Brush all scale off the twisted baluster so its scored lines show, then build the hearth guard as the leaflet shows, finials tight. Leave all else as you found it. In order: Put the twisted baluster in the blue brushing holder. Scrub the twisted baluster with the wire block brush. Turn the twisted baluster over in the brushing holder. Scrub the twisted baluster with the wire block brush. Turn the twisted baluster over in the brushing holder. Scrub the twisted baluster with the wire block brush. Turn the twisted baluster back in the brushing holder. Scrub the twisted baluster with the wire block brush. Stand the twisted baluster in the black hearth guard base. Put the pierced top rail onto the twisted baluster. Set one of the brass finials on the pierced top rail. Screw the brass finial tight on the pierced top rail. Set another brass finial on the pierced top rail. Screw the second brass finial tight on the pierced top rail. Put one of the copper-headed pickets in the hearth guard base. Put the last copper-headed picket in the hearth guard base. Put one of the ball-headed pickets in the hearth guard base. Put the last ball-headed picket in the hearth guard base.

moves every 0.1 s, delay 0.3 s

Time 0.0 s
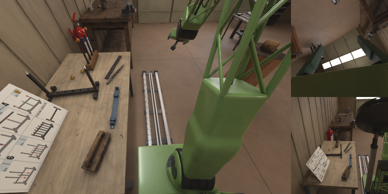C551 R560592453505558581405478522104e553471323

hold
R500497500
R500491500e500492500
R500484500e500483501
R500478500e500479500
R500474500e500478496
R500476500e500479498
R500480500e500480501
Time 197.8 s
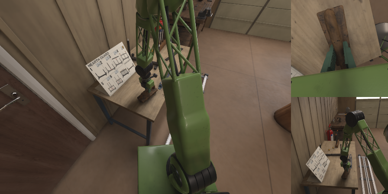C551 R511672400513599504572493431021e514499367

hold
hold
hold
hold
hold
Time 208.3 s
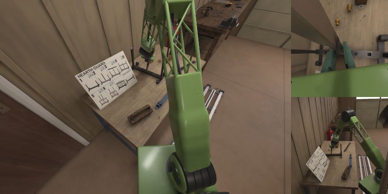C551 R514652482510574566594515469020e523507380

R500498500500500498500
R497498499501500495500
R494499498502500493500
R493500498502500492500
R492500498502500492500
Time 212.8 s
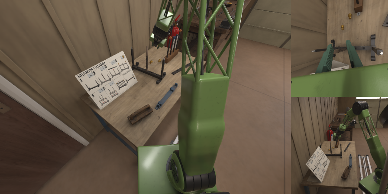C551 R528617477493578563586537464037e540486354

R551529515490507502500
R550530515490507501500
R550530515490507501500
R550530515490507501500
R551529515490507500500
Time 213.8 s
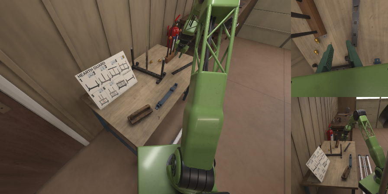C551 R584650494499596529570522432037e570512387

R538536510490506496500
R523541506491504497500
R509542501493503498500
R500526499
R499508500499500499500
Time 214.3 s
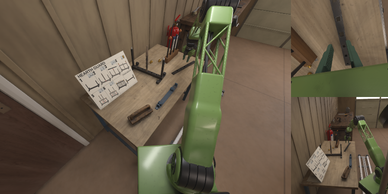C551 R608669500506599511561505421037e583533402

hold
hold
hold
hold
R500500499
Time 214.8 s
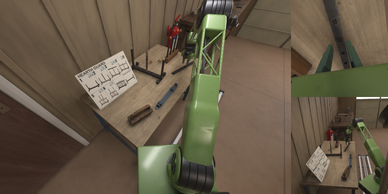C551 R609678500508599506560500420037e584543408

hold
hold
hold
R502511501
R504522502
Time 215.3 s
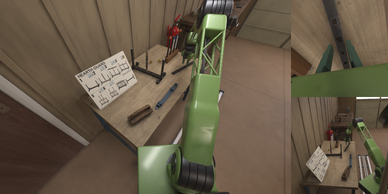C551 R609678500508599506560500420037e584542408

R503526503
R502520502
R501512501
R501506500
hold
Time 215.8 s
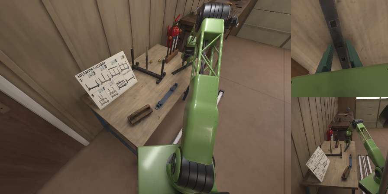C551 R611686501508600506560500420037e585548411

R500500500501500500462
hold
hold
hold
hold
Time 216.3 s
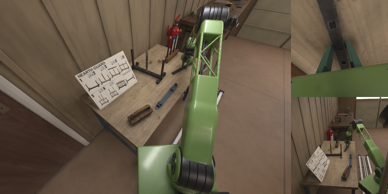C551 R611689501508599507560500420032e586550412

hold
R498482494500498500500
R496464486499494500500
R494453475499488500500
R491455466499484500500
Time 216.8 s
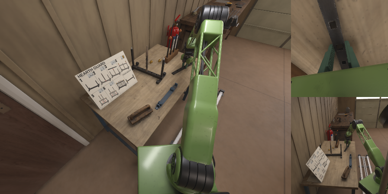C551 R611689500508599506560500420030e586550412

R486457464499483501500
R482459467498483501500
R476463472498483500500
R469463476499483500500
R463464481499483501500
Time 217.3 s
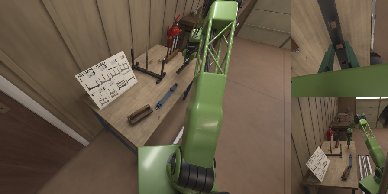C551 R606668487506600507578500437030e583528399

R459466486499483501500
R456466488499483500500
R455466487499483500500
R455466488499483501500
R454467489500482501500
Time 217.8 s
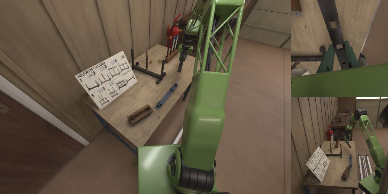C551 R589650475503600506594499467030e572511385

R454466488500482501500
R455466488500483501500
R455466489500483501500
R455466489500483501500
R455467488500483500500
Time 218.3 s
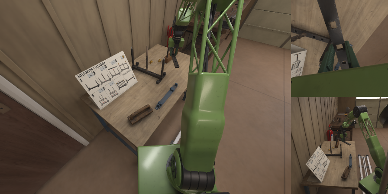C551 R564633468500600506600500502030e558499373

R455466488501482501500
R454466488501482501500
R456466489501483501500
R456469491501483501500
R458471494501483501500
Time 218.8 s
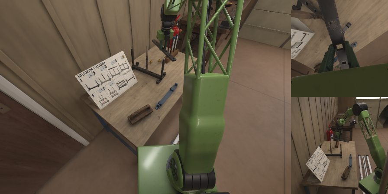C551 R536614461496600506592501539030e546490361

R464480504501483501500
R471491516501482501500
R479505531501483501500
R485514540501484501500
R490522537502487501500
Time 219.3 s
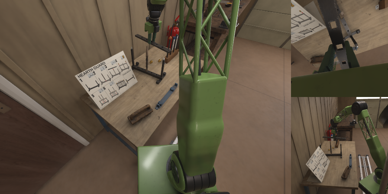C551 R516602458494600505576501566030e537486354

R494523527502491501500
R498512513501496500500
R500502505
hold
hold
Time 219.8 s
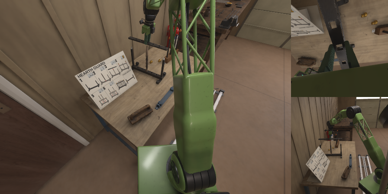C551 R508612476491599505553501585030e532497370

hold
R500497499
R500500499
R500504500
R500511500
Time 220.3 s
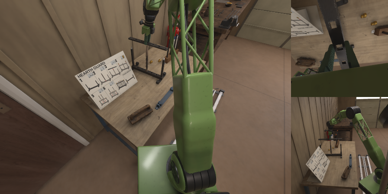C551 R508612476491599505553500585030e532498371

R500519499
R500523500
R501523500
R501518499
R500510499
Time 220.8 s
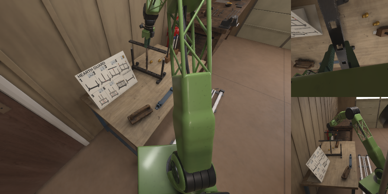C551 R508620476491599505553500585030e532500373

R500503499
hold
R500496500500499500500
R500496500
hold
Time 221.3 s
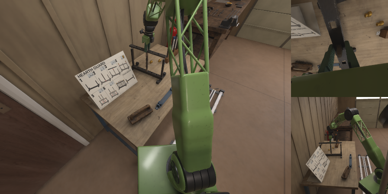C551 R508628476491599505553500585030e531503377

hold
R500498500
R500500500
R500501500
R500500499
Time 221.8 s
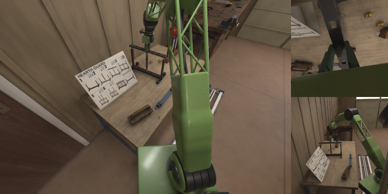C551 R508628476491599505553500585030e531503377

hold
R500498499500499500500
R500499500
R500499500500500500500
R500499499499501499500
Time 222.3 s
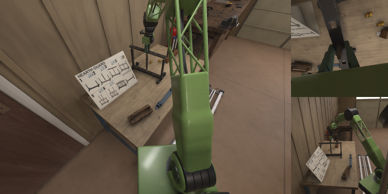C551 R508629476491599505553500585030e531504377

R500499499499501499500
R500499500
R500500500
R500504499500500501500
R500506499
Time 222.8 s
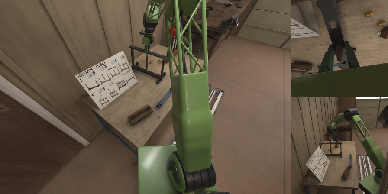C551 R508630476492600505553500585030e531504378

R500505499500500500500
R500503500
hold
hold
hold
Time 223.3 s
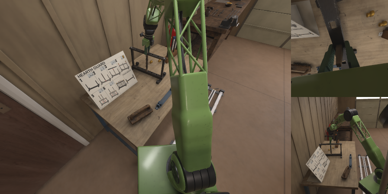C551 R508634477491599505553500585030e531505379

R500500499500500500512
hold
hold
hold
hold
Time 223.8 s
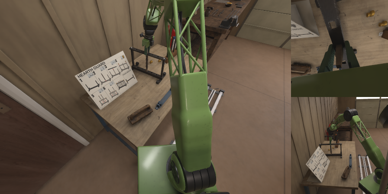C551 R508634477491599505553500585033e530506380

hold
hold
hold
R501481500
R502462500
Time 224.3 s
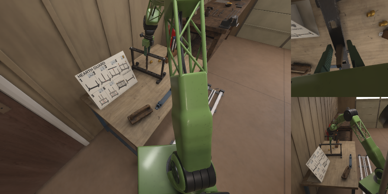C551 R508634476491599505553501585042e530506380

R502453498500501500500
R501457500499503501497
R504462506497512502500
R510471514494521503500
R518497528492525504500
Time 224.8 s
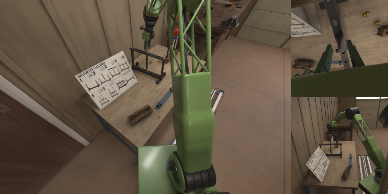C551 R508619476491599505554501584042e532501374

R526520540491525504500
R529531545491525503500
R527533543491526502500
R521537539491526501500
R515543536491525501500
